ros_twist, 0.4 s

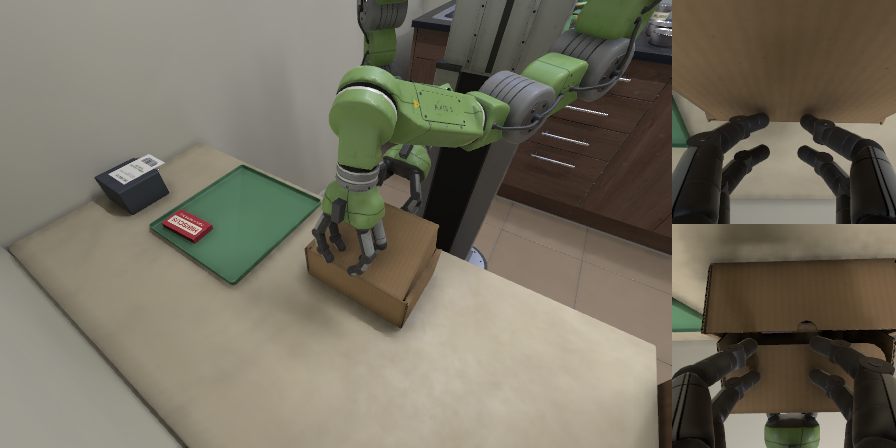R 425 -31 119, 85 -1 -52, 1 100 0, 50, tips 18 -33 147, 18 33 147, -18 34 147, -18 -33 147. L 565 -23 123, 15 0 -99, 1 100 0, 29, tips 18 23 146, 18 -22 146, -18 -22 146, -18 23 146. Base. Camera 847 158 542, -57 -41 -71, -57 82 -2

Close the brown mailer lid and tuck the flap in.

right_twist: {linear: {x: 0.000, y: 0.000, z: 0.000}, angular: {x: 0.00, y: 0.00, z: 0.00}}
right_gripper: {position: 0.050}
right_thumb: {thumb_x: 0.000, thumb_y: 0.000, thumb_z: 0.000}
right_index: {index_x: 0.000, index_y: 0.000, index_z: 0.000}
right_middle: {middle_x: 0.000, middle_y: 0.000, middle_z: 0.000}
right_ring: {ring_x: 0.000, ring_y: 0.000, ring_z: 0.000}
left_twist: {linear: {x: -0.092, y: 0.000, z: 0.073}, angular: {x: 0.00, y: 0.00, z: 0.00}}
left_gripper: {position: 0.030}
left_thumb: {thumb_x: 0.000, thumb_y: 0.000, thumb_z: 0.000}
left_index: {index_x: 0.000, index_y: 0.000, index_z: 0.000}
left_middle: {middle_x: 0.000, middle_y: 0.000, middle_z: 0.000}
left_ring: {ring_x: 0.000, ring_y: 0.000, ring_z: 0.000}
cmd_vel: {linear: {x: 0.000, y: 0.000}, angular: {z: 0.000}}
